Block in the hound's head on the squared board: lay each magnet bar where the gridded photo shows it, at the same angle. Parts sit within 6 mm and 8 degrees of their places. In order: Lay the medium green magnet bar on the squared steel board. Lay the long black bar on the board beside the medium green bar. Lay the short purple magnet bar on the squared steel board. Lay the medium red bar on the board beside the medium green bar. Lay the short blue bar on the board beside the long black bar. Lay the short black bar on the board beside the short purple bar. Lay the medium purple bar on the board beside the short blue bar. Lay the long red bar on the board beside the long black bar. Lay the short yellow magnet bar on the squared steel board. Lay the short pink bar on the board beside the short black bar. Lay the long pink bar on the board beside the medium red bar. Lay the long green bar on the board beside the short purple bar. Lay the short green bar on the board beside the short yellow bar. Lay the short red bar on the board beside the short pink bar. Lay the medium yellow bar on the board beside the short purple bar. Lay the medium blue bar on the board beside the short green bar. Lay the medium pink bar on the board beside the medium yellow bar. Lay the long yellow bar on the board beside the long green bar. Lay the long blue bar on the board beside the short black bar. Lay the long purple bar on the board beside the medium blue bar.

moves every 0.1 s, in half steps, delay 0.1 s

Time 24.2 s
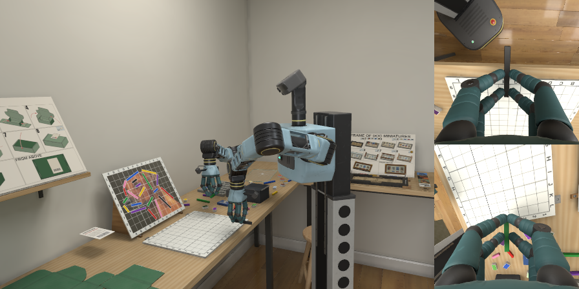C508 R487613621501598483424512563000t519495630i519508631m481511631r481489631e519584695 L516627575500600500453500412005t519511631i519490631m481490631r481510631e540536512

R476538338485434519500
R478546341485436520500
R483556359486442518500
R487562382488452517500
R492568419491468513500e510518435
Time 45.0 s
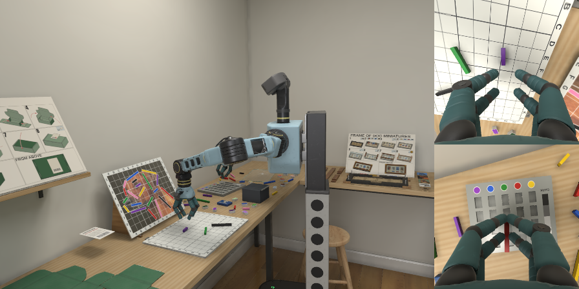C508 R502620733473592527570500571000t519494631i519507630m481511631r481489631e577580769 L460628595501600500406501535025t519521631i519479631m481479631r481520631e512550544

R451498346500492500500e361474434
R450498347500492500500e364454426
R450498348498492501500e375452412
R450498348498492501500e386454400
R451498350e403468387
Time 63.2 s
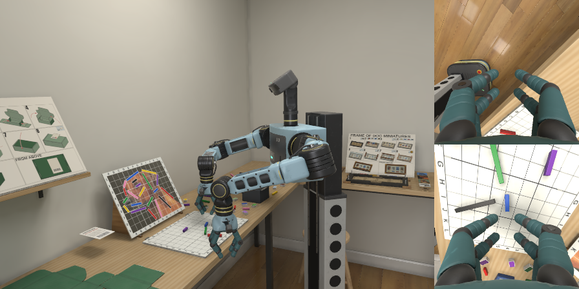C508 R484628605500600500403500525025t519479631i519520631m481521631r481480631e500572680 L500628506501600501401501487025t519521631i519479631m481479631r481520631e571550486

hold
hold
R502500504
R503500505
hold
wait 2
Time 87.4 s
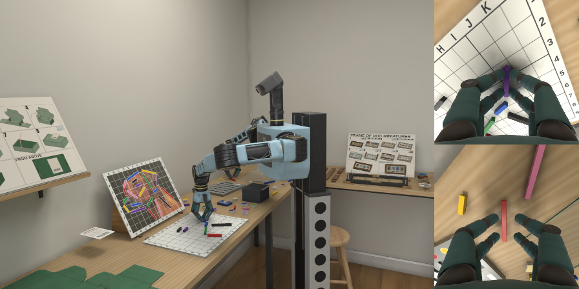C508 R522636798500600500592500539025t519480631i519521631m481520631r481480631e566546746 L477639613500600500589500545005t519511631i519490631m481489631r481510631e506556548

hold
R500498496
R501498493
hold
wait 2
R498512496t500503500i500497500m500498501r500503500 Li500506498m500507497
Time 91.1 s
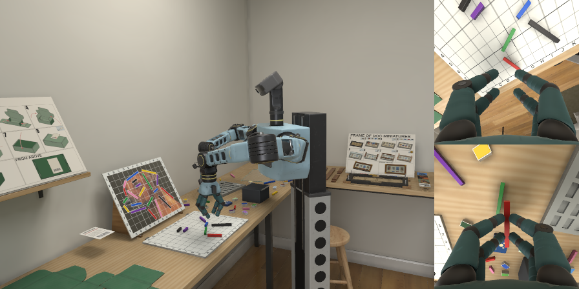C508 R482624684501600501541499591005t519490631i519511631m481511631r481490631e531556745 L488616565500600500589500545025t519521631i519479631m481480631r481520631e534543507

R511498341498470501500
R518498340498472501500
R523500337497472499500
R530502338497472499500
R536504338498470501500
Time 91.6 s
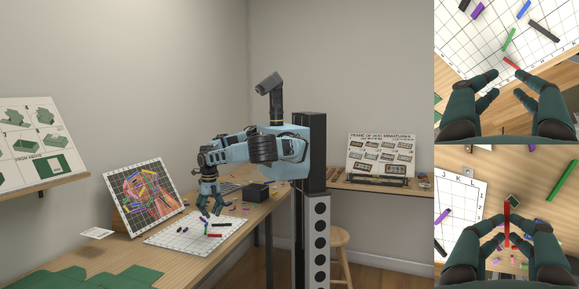C508 R485624650501600501521499598005t519490631i519511631m481511631r481490631e504569727 L488616565500600500589500545025t519521631i519479631m481480631r481520631e534543507

R541510338498470501500
R545518342498472501500
R546528357498474501500
R541538380498478501500
R529546419
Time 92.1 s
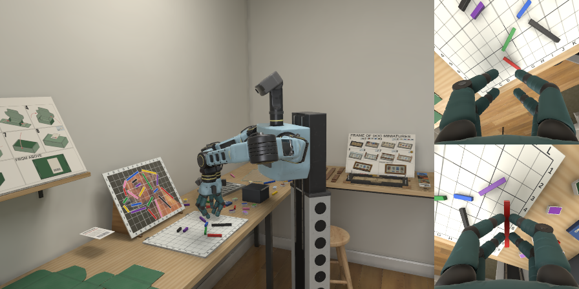C508 R494627617500600501500499600005t519490631i519511631m481511631r481490631e489578695 L488616565500600500589500545025t519521631i519479631m481480631r481520631e534543507

R517550454497492499500
R509548482
R505542496
R503532501
R501524502
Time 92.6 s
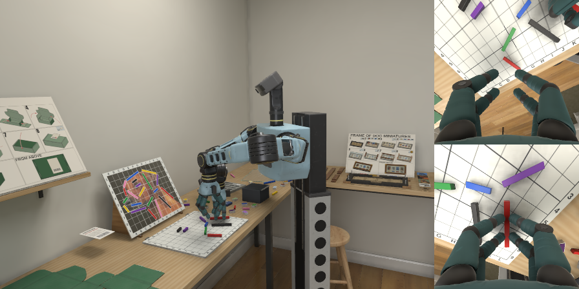C508 R497637608501600501495499600005t519490631i519511631m481511631r481490631e489583684 L488616565500600500589500545025t519521631i519479631m481480631r481520631e534543507

hold
hold
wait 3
L500500504
hold
hold
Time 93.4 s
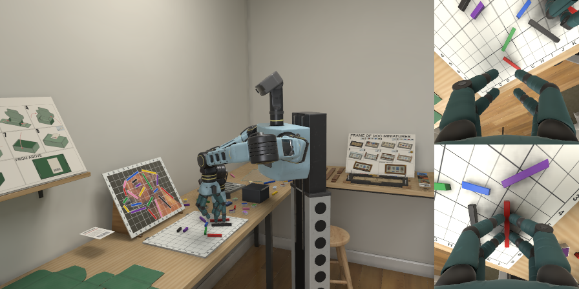C508 R497639608501600500495500600005t519490631i519511631m481511631r481490631e489584684 L488616565500600500589500545025t519521631i519479631m481480631r481520631e534543507

hold
L501498502
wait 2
R501502502t500502499i500496498m500495498r500505498
R501500502t500501500i500499500m500499500r500501500
Rt500498500i500502500m500502500r500498500
R501496502t500496500i500504500m500504500r500496500
R501484502t500491500i500509500m500509500r500490500
R500468504t500491500i500509500m500509500r500489500
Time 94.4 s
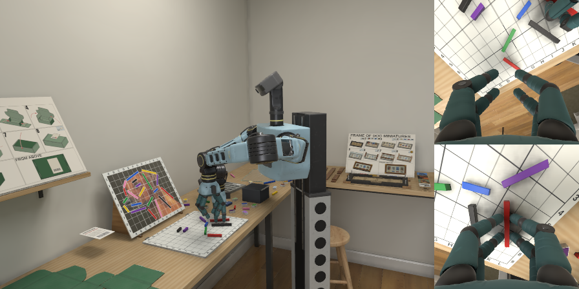C508 R497639608501600500495500600011t519487631i519514631m481514631r481487631e489584684 L487616565500600500589500545025t519521631i519479631m481480631r481520631e534543507

R495456522501504502500t500494500i500506500m500506500r500493500
R490450547503510501500i500502500
R479452588505520502500
R470454626507528501500
R466460650510534502500
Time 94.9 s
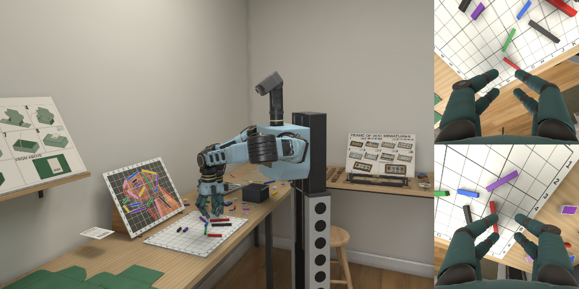C508 R494630618500600502503498600025t519479631i519521631m481521632r481479631e489580691 L487616565500600500589500545025t519521631i519479631m481480631r481520631e534543507

R466468659510538502500
R472478661512538501500
R473488660512538503500
R478494660512538503500
R481498661511538504500
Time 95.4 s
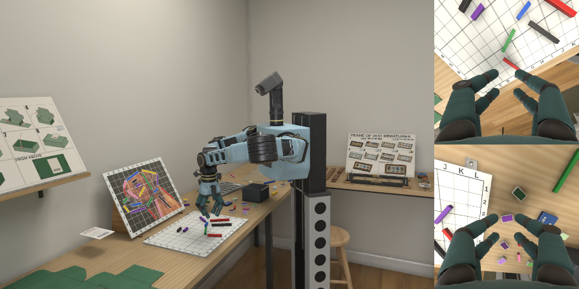C508 R487624651499600508529493595025t519479631i519521631m481521632r481479631e499572719 L487616565500600500589500545025t519521631i519479631m481480631r481520631e534543507

R485498661512538505500
R488500662512538505500
R491498660512538505500
R496500660512536505500
R500498660512536507500
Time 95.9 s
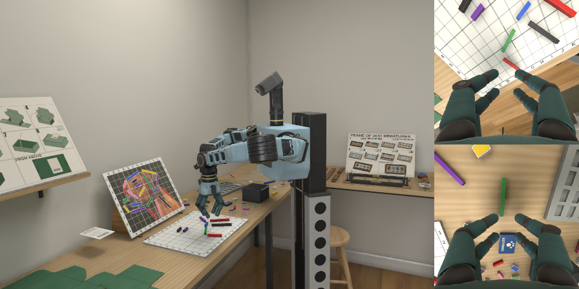C508 R483624685499599515555488583025t519479631i519521631m481521632r481479631e521561740 L487616566500600500589500545025t519521631i519479631m481480631r481520631e534543507

R502498659512536507500
R507498659511538508500
R508498658511538508500e593458512
R513500658512536510500
R516500657512536510500
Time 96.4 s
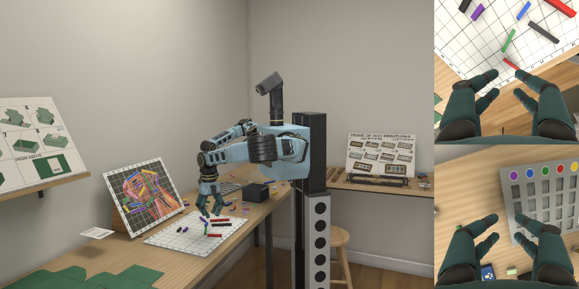C508 R484624719499598522576486564025t519479631i519521631m481521632r481479631e544549747 L487616566500600500589500545025t519521631i519479631m481480631r481520631e534543507

R521500657512536510500
R525498657512536510500
R528498658511536513500e552480492
R530498657511536513500e541486493
R534500657511536513500e535492494
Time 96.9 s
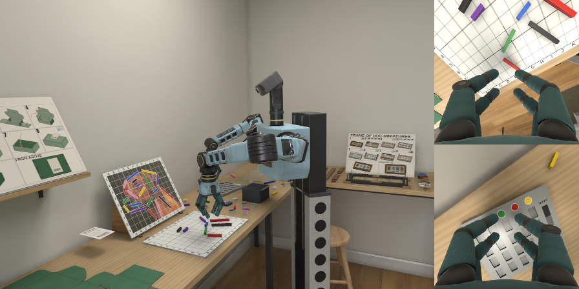C508 R488624753498596529591489540025t519479631i519521631m481521632r481479631e558542747 L487616566500600500589500545025t519521631i519479631m481480631r481520631e534543507

R538502655511536513500e522496496
R542508653511534514500e514500497
R542516651511534514500e503508501
R541528634511530513500
R537536611509524509500
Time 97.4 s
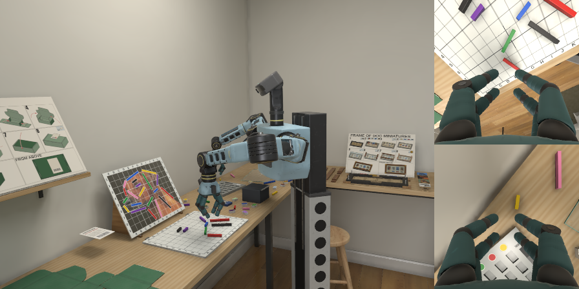C508 R496626787498593536599496515025t519479631i519521631m481521632r481479631e563542746 L487616566500600500589500545025t519521631i519479631m481480631r481520631e534543508

R525542574507516505500
R517544543504510505500
R506532517
hold
hold
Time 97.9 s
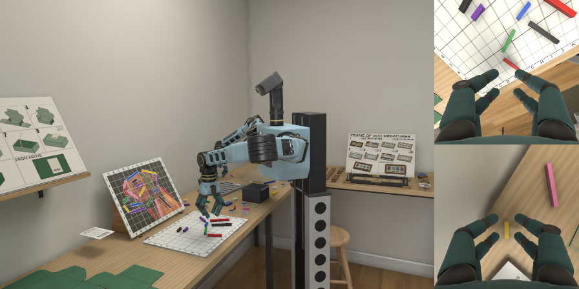C508 R500634800498592539600500505025t519479631i519521631m481521632r481479631e559545747 L487616566500600500589500545025t519521631i519479631m481480631r481520631e534543507

hold
R502512495t500505500i500495500m500494500r500506500 L513502514
R504524494 L526506534
R504528494t500505500i500495500m500494500r500506500 L549514569
R503524496500498500500t500505500i500495500m500494500r500506500 L568520594e454496538
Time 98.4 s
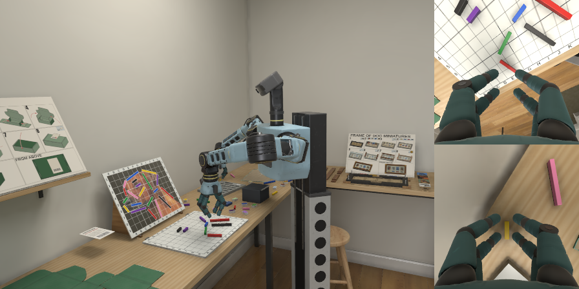C508 R500637799498592539600500505017t519484631i519517631m481517632r481483631e558545747 L490617569500600500589500545025t519521631i519479631m481480631r481520631e533543508

Rt500505500i500495500m500494500r500506500 L573530600e447498546
R504506498t500505500i500495500m500494500r500506500 L568538589502500499500e447504550
Rt500505500i500495500m500494500r500506500 L549546563
Rt500505500i500495500m500493499r500506499 L530546539
Rt500505500i500495500m500498499r500501499 L515534517
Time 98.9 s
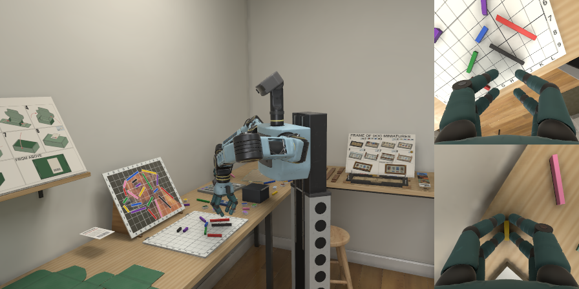C508 R500639799498592539600500506003t519491631i519510631m481512632r481489632e557546747 L502624587500600499589500545025t519521631i519479631m481480631r481520631e523543517

R499504498t500504500i500495500r500501499
R499490498t500502499i500496498m500492497r500507497
R497470495t500504497i500493496m500488496r500511496
R497448479500498500500t500501498i500496497m500492497r500508497
R491432453500494500500
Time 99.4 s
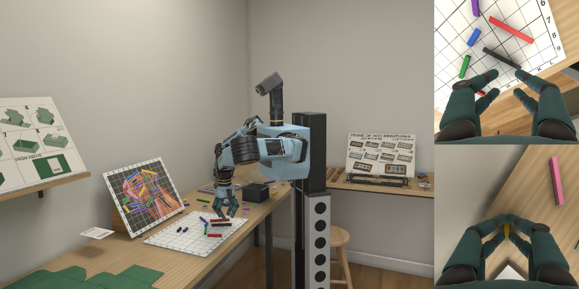C508 R500637799498592539600500506000t519494630i519507631m481510632r481490631e558545747 L503627589500600500589500545025t519521631i519479631m481480631r481520631e521546519

R479426412497488499500e544478490 L503500496
R469428377497482499500i500497499
R460434355497478499500
R460440346497476499500
R459450344496476497500
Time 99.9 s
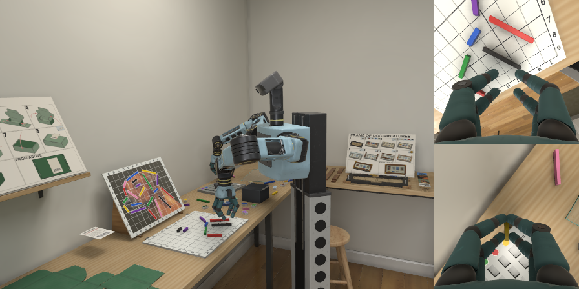C508 R494622777494592538599500517000t519493630i519507630m481511632r481490631e566540745 L503627589500600500589500545025t519521631i519479631m481480631r481520631e521545519

R459458342495476498500e491504504
R459468342495476498500e471516510
R459478342496476500500e457520512
R459486342497476499500e434526515
R459494340497474499500e418534514
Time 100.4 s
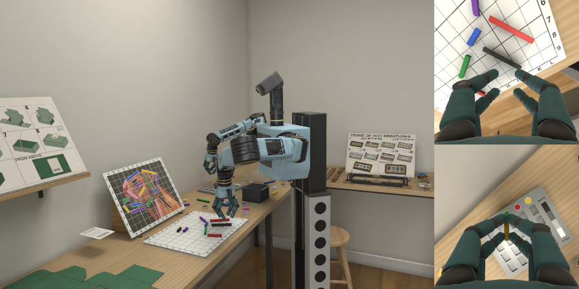C508 R485615744488593534594499534000t519493630i519507630m481511632r481490631e563541746 L503627589500600500589500545025t519521631i519479631m481480631r481520631e521545519

R459498340497474499500e401544511
R460500341496476500500
R459498342496476502500
R459498342498476501500
R459498342498474501500
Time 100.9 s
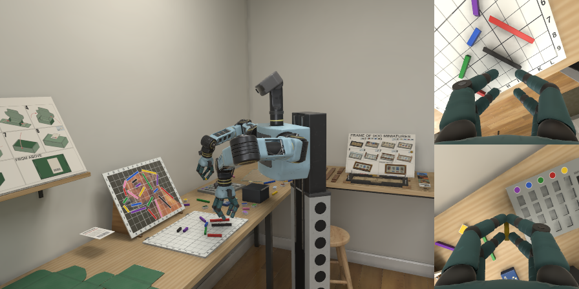C508 R475614710483594530586500550000t519493630i519507630m481511632r481490631e542550747 L503627589500600500589500545025t519521631i519479631m481480631r481520631e521545519

R460500341498476501500
R460500341499476503500e361564425
R460498341499476503500e367554409
R460498341499474503500
R461498343501474502500
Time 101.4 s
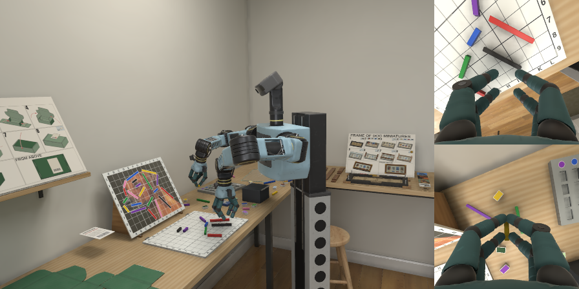C508 R466614677477594527576500565000t519493630i519507630m481511632r481490631e512564734 L503627589500600500589500545025t519521631i519479631m481480631r481520631e521545519

R461498343501476502500e399518376
R461498343499476503500e411490372
R459502342500476504500e423476370
R459508344500474504500
R460516346500474504500
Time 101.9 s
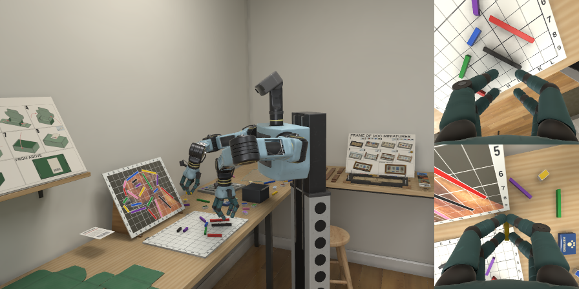C508 R457615643472593524564499577000t519493630i519507630m481511632r481490631e490567708 L503627589500600500589500545025t519521631i519479631m481480631r481520631e521545519

R460526350500476504500
R465536366500478504500
R471544390500482504500
R481548425499488503500
R489550459499492503500
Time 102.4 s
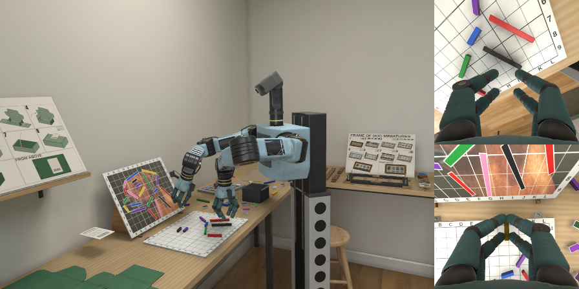C508 R449621614467592521551499586000t519493630i519507630m481511632r481490631e484567679 L503627588500600500589500545025t519521631i519479631m481480631r481520631e521545519

R495538485
R498522496
hold
hold
hold
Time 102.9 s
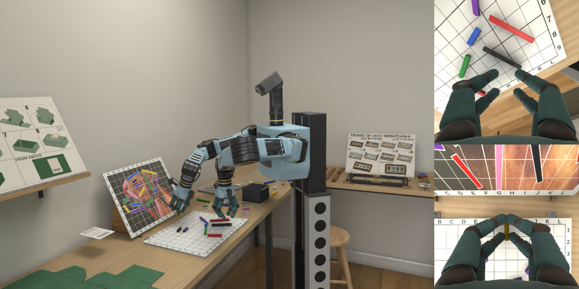C508 R448627610466592520549500587000t519493630i519507630m481511632r481490631e485570674 L503627588500600500589500545025t519521631i519479631m481480631r481520631e521545519

hold
hold
R502498504
R501498506
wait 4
B501503508
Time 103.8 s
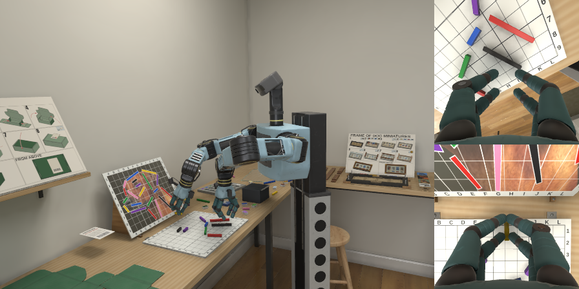C508 R448627611466592519549500587000t519493630i519507630m481511632r481490631e484570674 L503627588500600500589500545025t519521631i519479631m481480631r481520631e521545519

B504508523
B506514541
B508519555
R504500494 B509523563
B510525567
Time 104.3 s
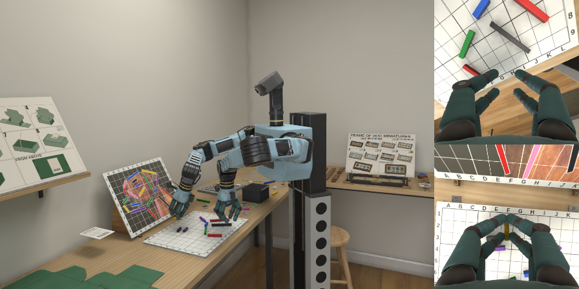C508 R449627592464592515539500592000t519493630i519507630m481511632r481490631e479570658 L506627575500600500584500554025t519521631i519479631m481480631r481520631e531545508

L503498501 B509524565
B508520557
B506515544
B504510529
hold
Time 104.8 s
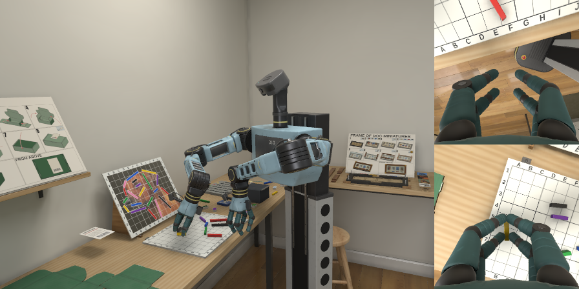C508 R458627551461592508518499598000t519493630i519507630m481511632r481490631e472570624 L518627548500600501570500571025t519521631i519479631m481480631r481520631e556545488

hold
hold
hold
hold
hold
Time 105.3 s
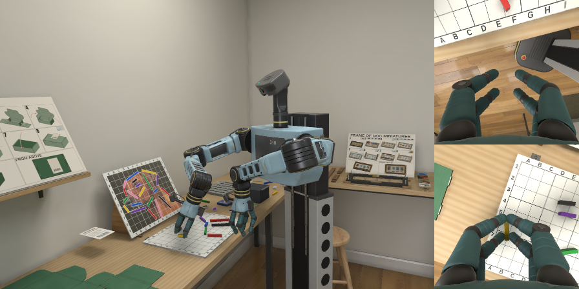C508 R459627549461592507516500599000t519493630i519507630m481511632r481490631e472570620 L519627546500600500569500573025t519521631i519479631m481480631r481520631e558545487

hold
hold
R502506504
R502514504
R502526504500502500500
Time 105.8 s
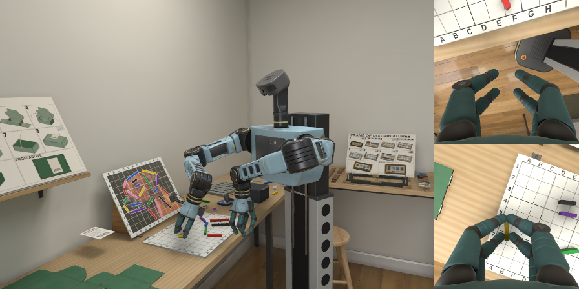C508 R459628548461592507516500599000t519493630i519507630m481511632r481490631e472570620 L519627546500600500569500573025t519521631i519479631m481480631r481520631e558545487

R504534503
R504532503
R504526503
R502520504
R501520502
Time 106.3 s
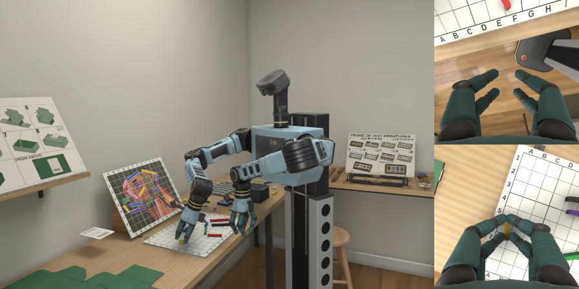C508 R460634549461592507517499599000t519493630i519507630m481511632r481490631e473573620 L519627546500600500569500573025t519521631i519479631m481480631r481520631e558545487

R501518502
R501516502
hold
R501506502r500507498
hold
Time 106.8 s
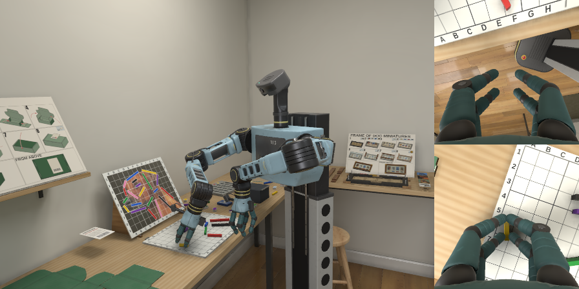C508 R460637549461592507517500599000t519493630i519507630m481511631r481490631e473574620 L519627546500600500569500573025t519521631i519479631m481480631r481520631e558545487

hold
R501504502
R501502502
R500504504500502500500
R496506506500506500500
R496508506
R498510505
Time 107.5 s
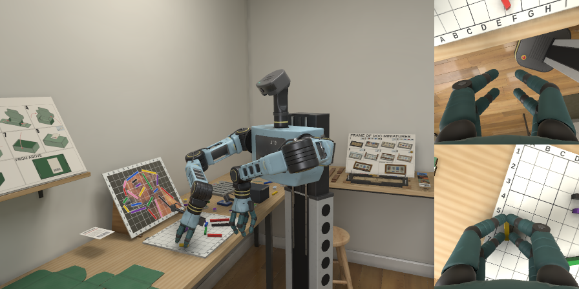C508 R459637549462592507519500598000t519493630i519507630m481511631r481490631e473574620 L519627546500600500569500573025t519521631i519479631m481480631r481520631e558545487

R498512505
hold
hold
R498510505t500501500i500499499m500494498r500505498 L503500512500488500500t500503500i500497500m500497500r500503500
R498508505t500495501i500505500m500500499r500499499 L505500524500472500500
R497506504t500488501i500511501m500507500r500492500 L511500546500448500500t500502500
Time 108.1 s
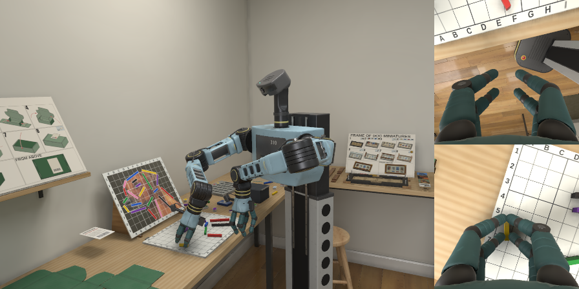C508 R459637549462592507519500598000t519493630i519507630m481511631r481490631e473574620 L519627547500600500566500575028t519522631i519478631m481478631r481521631e558545487

R497502504t500487500i500513500m500510500r500490500 L516498564500426500500i500499500
R499488503t500491500i500510500m500511501r500489501 L521498574500412500500
R501474506i500505500m500511501r500489501 L523498580500406500500
R503464519498500496500m500506501r500493501 L524498582500406500500e446512544
R503462538497500490500m500501500r500499500 L523500580500406500500e446510549
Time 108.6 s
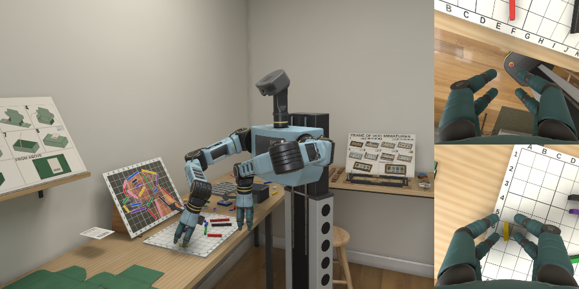C508 R459635549462592508520500598024t519480631i519520631m481522631r481478631e473574620 L522627560500600500516500599030t519523631i519477631m481477631r481523631e550547492

R506468577496500478500 L522500572500416500500
R506472613495500467500m500498500r500502500 L516500561500428500500
R509480636493500459500 L511500541500450500500
R509486641492500457500 L508500525500470500500
R508492625494502461500 L505500511
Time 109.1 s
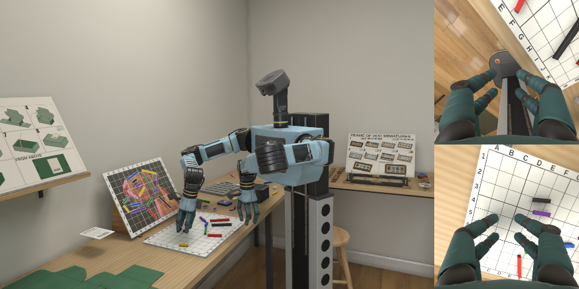C508 R460629569481598503519500598024t519480631i519520631m481521631r481479631e467572640 L526627573500600500463501593030t519523631i519477631m481477631r481523631e540550502

R508496603496502469500
R507498568498500479500
R506500539500500487500
R503500516
hold
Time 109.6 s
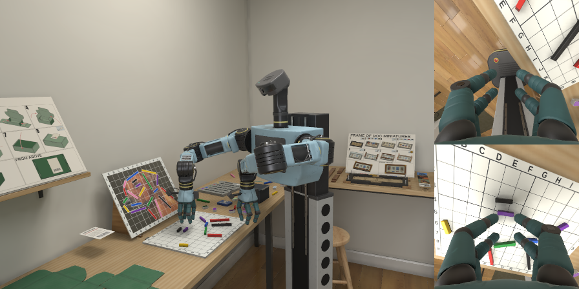C508 R462629586499600500520500598024t519480631i519520631m481521631r481479631e468571661 L526627574500600500460500592030t519523631i519477631m481477631r481523631e539550503

hold
R503498501500500500500
hold
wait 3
R504500498 L504500498
hold
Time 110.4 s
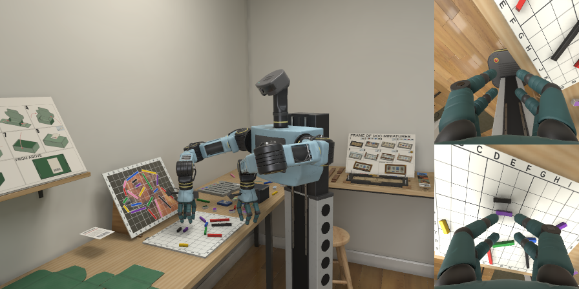C508 R462629586500600501520499598024t519480631i519520631m481521631r481479631e468571662 L526627574500600500460501592030t519523631i519477631m481477631r481523631e539550503

hold
hold
B500500499
B498497493
B495492481
B491487467
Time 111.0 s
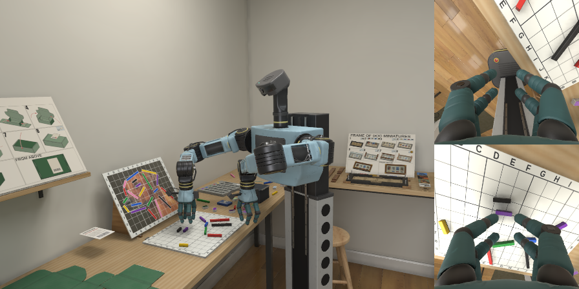C508 R462629587500600501520499598024t519480631i519520631m481521631r481479631e468571663 L526627574500600500461500592030t519523631i519477631m481477631r481523631e539550503

L504498507500498500500 B487482455
B483477444
B481474435
B479472428
B478471425
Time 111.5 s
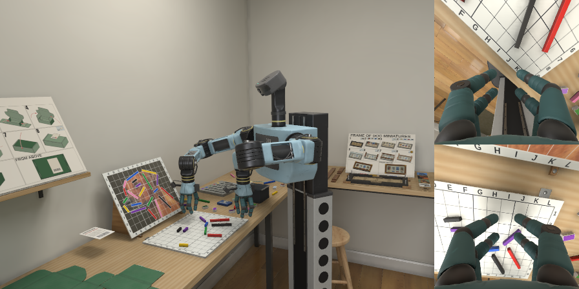C508 R462629620500600501537499593024t519480631i519520631m481521631r481479631e482571694 L524627597500600500477500597030t519523631i519477631m481477631r481523631e523550524

B477470424
B478471426
B479472430
L501500497 B481475436
B484478445
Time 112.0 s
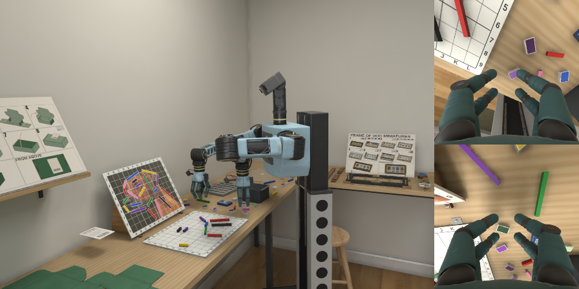C508 R474629671500600500561500579024t519480631i519520631m481521631r481479631e513571736 L527627631500600500504500600030t519523631i519477631m481477631r481523631e506550561

B488483456
B492488469
B495493483
hold
hold
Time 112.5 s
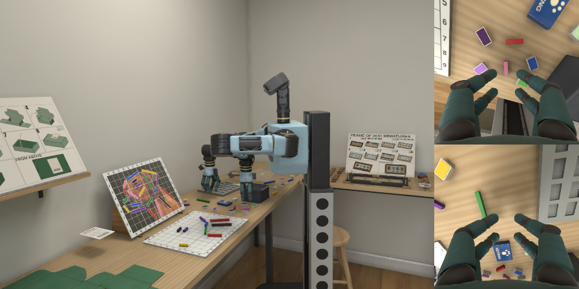C508 R486629695500600500572500569024t519480631i519520631m481521631r481479631e534571754 L532627649500600500519500598030t519523631i519477631m481477631r481523631e502550581

hold
hold
hold
hold
hold
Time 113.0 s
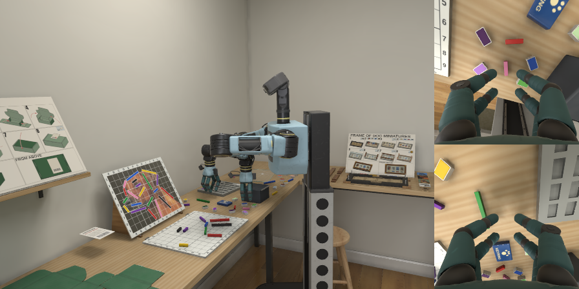C508 R486629695500600501572499570024t519480631i519520631m481521631r481479631e534571754 L532627648500600500519500598030t519523631i519477631m481477631r481523631e502550582

hold
R505490515500502500500 L496526497500494500500t500495500i500505500m500505500r500495500
R512482539500504500500 L491550495500490500500
R523478580500510500500 L494564496t500495500i500505500
R533482613500514500500 L496560497t500495500i500505500m500505500r500495500
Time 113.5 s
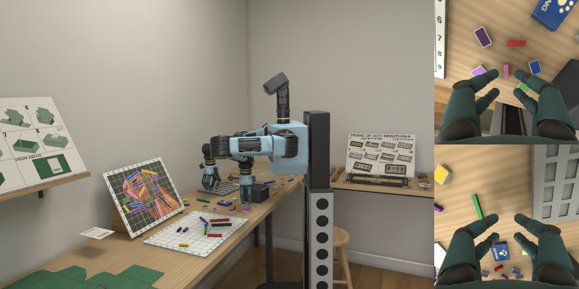C508 R487627699500600501573500569024t519480631i519520631m481521631r481479631e536570756 L531633648501600500515500599023t519519631i519480631m481480631r481519631e502552582

R540488636500516500500 L502548499501498502500t500495500i500505500m500504500r500495500
R543494644500518500500 L502536499t500495500i500505500m500504500
R544498645500518500500 Lt500495500i500505500m500504500r500495500
R542498644502518499500 L501510497t500495500i500505500m500504500r500495500
R542498644502518499500 Lt500495500i500505500m500504500r500495500
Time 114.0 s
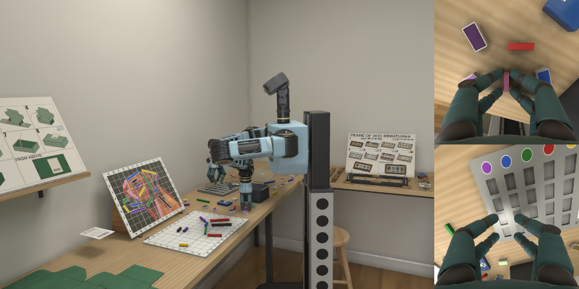C508 R495625728500600500581501559024t519480631i519520631m481521631r481479631e556564769 L531641648500600500514500599009t519512631i519487631m481486631r481513631e502558583

R540498645502518499500 L501500497t500495500i500505500m500504500r500495500
R541498647502518499500 L501486497t500500499i500501500m500505500r500495500
R542498646502518499500 L498470496t500497498i500506497m500504498r500496498
R542498646502518499500 L484454486500506500500t500494497i500510495m500508496r500492496
R544498645500518500500 L466448467500514500500t500495498i500507497m500505497r500495497
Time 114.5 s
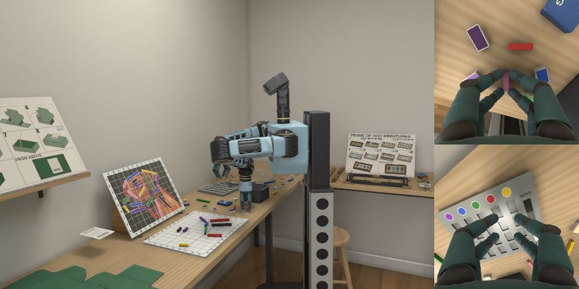C508 R503626760500600500588500548024t519480631i519520631m481521631r481479631e576556774 L531638648500600500514500599005t519510631i519488631m481489631r481510631e502557583

R544496645500518500500 L433448439500528500500m500505498
R542498646502518499500 L404452413500538500500m500506498r500494498
R542500644503518501500 L383460397500546500500t500495498i500508497m500507497r500493497
R542504644503518501500 L378468391500548500500t500494498
R542510644503518501500 L377478389500550500500
